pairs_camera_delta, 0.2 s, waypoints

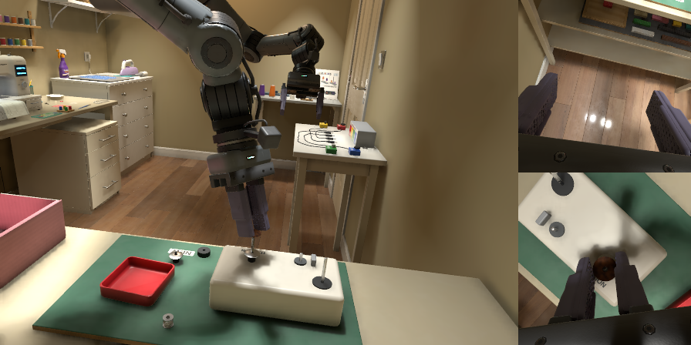R -9 84 555, 19 98 8, -69 19 -70, 24. L 120 -176 1007, -12 90 -42, -99 -12 3, 94. Base. Camera 1190, 7 -94 -33

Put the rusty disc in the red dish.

R: position x=-12 y=-14 z=-5 rotation rx=+0.0 ry=+0.7 rz=+0.3 grip=-2 | L: position x=+0 y=+0 z=+0 | base forward=+0 left=+0 turn_left=+0.0
